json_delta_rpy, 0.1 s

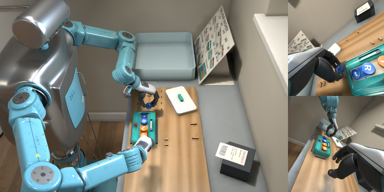R 431 -213 130, 0 25 -97, 41 88 22, 33, tips 15 23 125, 24 71 125, 6 71 125. L 439 89 102, 0 -1 -100, -96 -29 0, 24, tips 15 -27 124, 24 -66 126, 6 -65 125. Base. Camera 513 -891 1067, -7 73 -68, 100 5 -5

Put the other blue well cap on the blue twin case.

{"left": {"position": {"x": -4.7, "y": -10.3, "z": -0.5}, "rotation": {"roll": 0.0, "pitch": -0.1, "yaw": 8.6}, "grip": 0.09}}
